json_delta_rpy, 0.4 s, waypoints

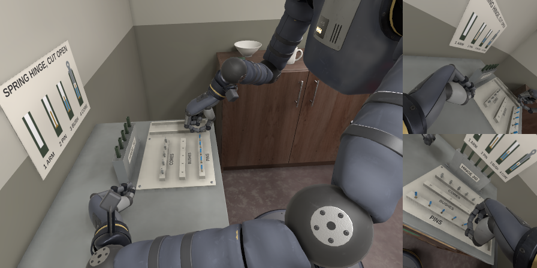R 412 -104 43, 0 0 -100, 100 -3 0, 0, tips 17 40 107, 19 52 109, 6 44 74, -10 40 66, -21 39 59. L 592 139 67, -37 -86 -34, -92 40 0, 0, tips 14 -39 123, 22 -48 125, 4 -49 125, -12 -51 122, -28 -53 110. Base. Camera 436 547 499, -4 -81 -58, -100 7 -3

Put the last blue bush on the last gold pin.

{"right": {"position": {"x": 0.1, "y": 0.0, "z": -3.6}, "thumb": {"thumb_x": 0.1, "thumb_y": 0.1, "thumb_z": -0.8}, "index": {"index_x": 0.2, "index_y": -1.9, "index_z": -1.0}, "middle": {"middle_x": 0.0, "middle_y": 0.0, "middle_z": -1.8}, "ring": {"ring_x": 0.0, "ring_y": 1.0, "ring_z": -1.2}, "little": {"little_x": 1.0, "little_y": 0.0, "little_z": -1.2}}, "left": {"thumb": {"thumb_x": 0.6, "thumb_y": -2.9, "thumb_z": -0.2}, "index": {"index_x": 0.7, "index_y": -2.5, "index_z": 0.0}, "middle": {"middle_x": 0.1, "middle_y": -0.3, "middle_z": -0.6}, "ring": {"ring_x": 0.0, "ring_y": -0.3, "ring_z": -0.1}, "little": {"little_x": 0.2, "little_y": -0.5, "little_z": 0.0}}, "base": {"forward": 0.1, "left": 0.0, "turn_left": 0.0}}
